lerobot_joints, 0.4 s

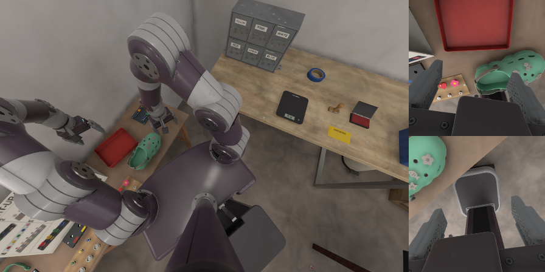R joints -26 22 17 119 0 21 26, 347 -46 235, 0 0 -100, 0 -100 0, 94. L joints 11 39 3 96 0 42 -11, 493 274 268, 0 0 -100, 0 -100 0, 94. Torso joints 809. Base. Head -35 69. Camera -13 -31 878, 29 -21 -93, -58 -82 0
{"right_j1.pos": -26.4, "right_j2.pos": 22.3, "right_j3.pos": 17.4, "right_j4.pos": 119.0, "right_j5.pos": 0.0, "right_j6.pos": 21.3, "right_j7.pos": 26.5, "right_grip.pos": 100, "left_j1.pos": 11.1, "left_j2.pos": 39.1, "left_j3.pos": 3.1, "left_j4.pos": 95.6, "left_j5.pos": 0.0, "left_j6.pos": 42.3, "left_j7.pos": -11.1, "left_grip.pos": 100, "t1.pos": 808.8, "forward.pos": 0.0, "left.pos": 0.0, "turn_left.pos": 0.0, "pan.pos": -35.3, "tilt.pos": 68.8}

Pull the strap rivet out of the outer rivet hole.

{"right_j1.pos": -26.4, "right_j2.pos": 22.4, "right_j3.pos": 17.4, "right_j4.pos": 119.0, "right_j5.pos": 0.0, "right_j6.pos": 21.3, "right_j7.pos": 26.4, "right_grip.pos": 100, "left_j1.pos": 11.1, "left_j2.pos": 39.0, "left_j3.pos": 3.1, "left_j4.pos": 95.7, "left_j5.pos": 0.0, "left_j6.pos": 42.2, "left_j7.pos": -11.1, "left_grip.pos": 100, "t1.pos": 808.8, "forward.pos": 19.2, "left.pos": -39.0, "turn_left.pos": 11.9, "pan.pos": -35.3, "tilt.pos": 68.8}
